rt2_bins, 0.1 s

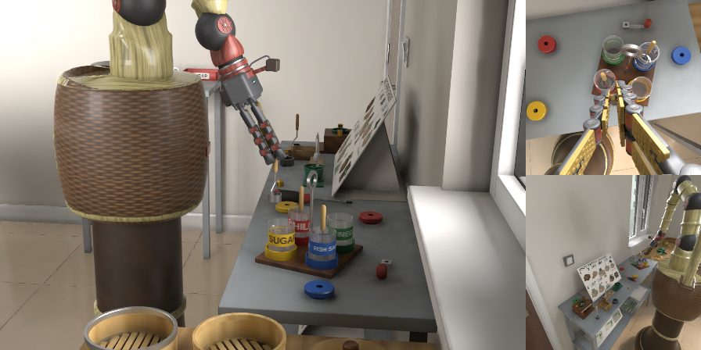R 393 -362 213, 45 -7 -89, -16 -99 0, 8. Camera 472 -1832 603, -7 96 -29, 100 7 1

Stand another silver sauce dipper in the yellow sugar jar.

0 131 114 128 128 128 122 255
